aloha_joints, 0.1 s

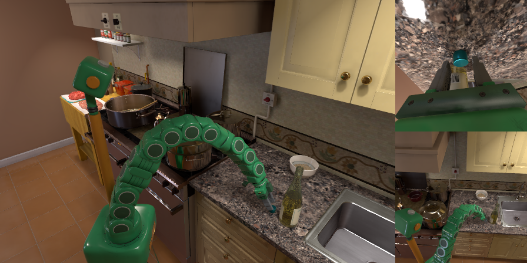R joints -15 11 -1 24 -33 10 64, 760 108 41, 47 -18 -86, 37 93 1, 45. Camera 441 -810 928, -4 88 -47, 100 4 -1
[-0.259, 0.194, -0.021, 0.418, -0.576, 0.177, 1.125, 0.48]

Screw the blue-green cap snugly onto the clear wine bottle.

[-0.243, 0.204, -0.028, 0.416, -0.576, 0.168, 1.130, 0.48]
